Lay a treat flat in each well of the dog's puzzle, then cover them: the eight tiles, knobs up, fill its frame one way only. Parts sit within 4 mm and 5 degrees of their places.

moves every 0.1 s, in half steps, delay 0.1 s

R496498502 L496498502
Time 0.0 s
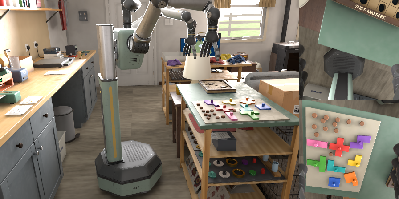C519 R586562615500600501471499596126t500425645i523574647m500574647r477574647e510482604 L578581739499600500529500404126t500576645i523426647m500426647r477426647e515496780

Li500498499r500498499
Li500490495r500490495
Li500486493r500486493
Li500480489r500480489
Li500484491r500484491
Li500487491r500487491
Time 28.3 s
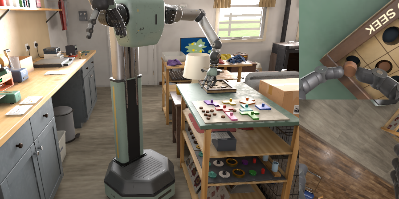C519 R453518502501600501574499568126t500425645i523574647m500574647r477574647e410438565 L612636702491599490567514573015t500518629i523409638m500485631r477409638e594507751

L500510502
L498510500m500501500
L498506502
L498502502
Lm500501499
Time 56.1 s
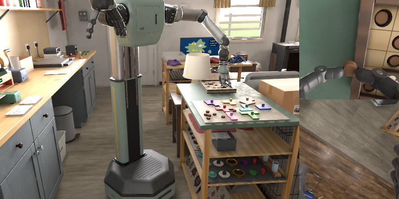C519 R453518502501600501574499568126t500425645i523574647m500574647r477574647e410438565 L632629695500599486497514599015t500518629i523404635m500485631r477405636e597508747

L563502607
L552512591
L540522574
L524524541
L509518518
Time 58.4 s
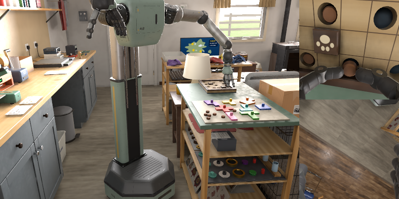C519 R453518502500600500574499568126t500425645i523574647m500574647r477574647e410438565 L648638721500599486497514599015t500518629i523405636m500485630r477406636e598510746

hold
Li500496496m500501500
hold
Li500496497
Lt500499500i500499499r500499500
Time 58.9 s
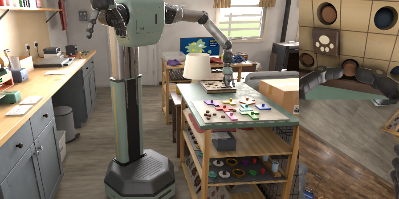C519 R453518502500600500574499568126t500425645i523574647m500574647r477574647e410438565 L648638721500599486497514599015t500518629i523406636m500485631r477403634e598511745

L498500500t500501500i500499500m500500499r500501500
Li500501501m500499500r500501500
L498498500i500501501m500500499r500501501
L496488498t500501500i500499500m500498500r500498499
L494476492t500503500i500496497m500496500r500496497
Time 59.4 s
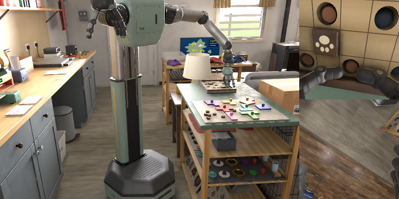C519 R453518502500600500574499568126t500425645i523574647m500574647r477574647e410438565 L648638721500599486497514599016t500519629i523405636m500484630r477404634e598511745

L485464473500502500500i500494495r500495496
L474458449t500502500i500495496
L462470418500504500500i500496496r500496496
L453486396i500497497
L450496385500504500500r500498498
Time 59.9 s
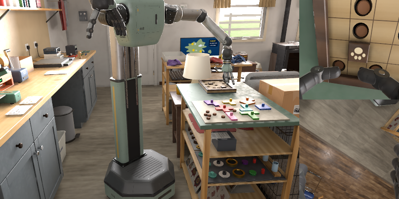C519 R453518502500600500574499568126t500425645i523574647m500574647r477574647e410438565 L641631707500599486500514599022t500521629i523400632m500481630r477400631e596507748

L448498383500506500500i500496496
L448498383500506500500i500496496r500498498e530514457
L448498385500506500500r500496496e535514444
L448496381e535516438
L446500385500504500500r500497498e536520428
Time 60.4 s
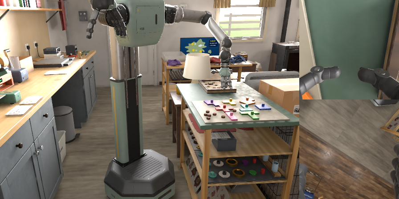C519 R453518502500600500574499568126t500425645i523574647m500574647r477574647e410438565 L627630674500599486504514599023t500521629i523401632m500480630r477401633e603511738

L448500385500506500500e534522420
L448498381498506500500r500496496e532520409
L446498383500506500500r500497498e527524405
L449498387500504500500e521524401
L447502387500504500500e515522395
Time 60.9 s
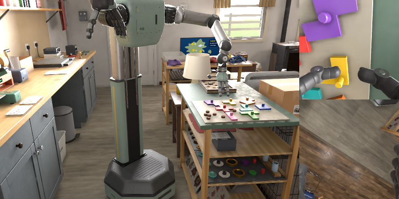C519 R453518502500600501574499568126t500425645i523574647m500574647r477574647e410438565 L614631645499599486509514599023t500521629i523401632m500480630r477398630e612517716

L448502385498506500500e507522388
L448504383
L450504385500504500500
L448504385500506500500
L451502389498506500500e475516387
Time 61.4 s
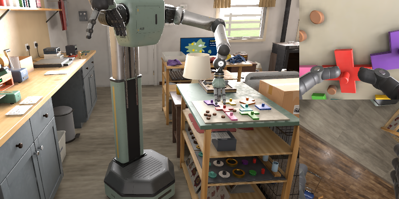C519 R453518502501600500574499568126t500425645i523574647m500574647r477574647e410438565 L599632609498599487513514598023t500521629i523401632m500480630r477398630e613523685

L457504404
L464502420500502500500
L474502451500502500500
L489502479
L496500496
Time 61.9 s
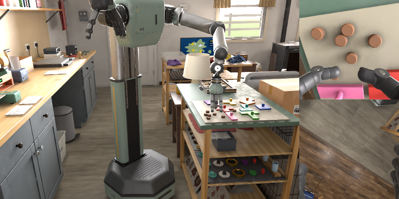C519 R453518501501600501574499568126t500425645i523574647m500574647r477574647e410438565 L589634587498599487516513598023t500521629i523401632m500480630r477398630e605527661

hold
L502498502
hold
L500500502
L500512502
